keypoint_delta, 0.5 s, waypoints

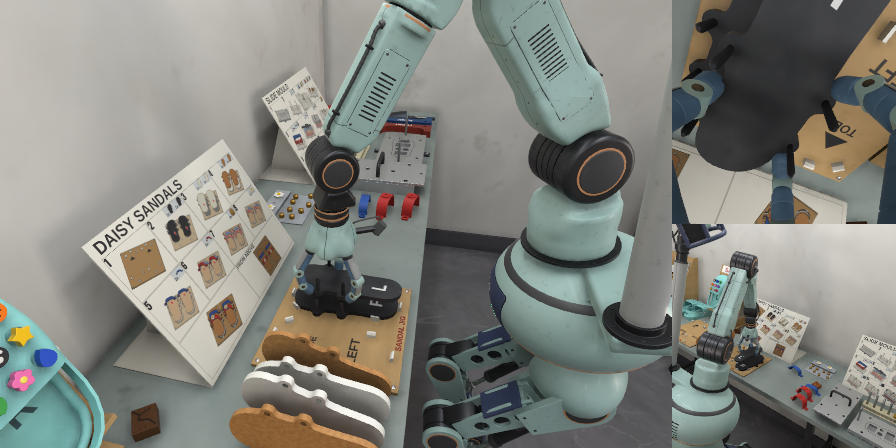R -14 520 597, -2 100 2, -25 1 -97, 80, tips 0 -55 146, 40 22 146, -37 19 146. Base. Camera 587, -1 54 84, 100 1 0

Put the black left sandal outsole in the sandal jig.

R468518402498501483504500513t499513499i495494499m510489497 B500500500
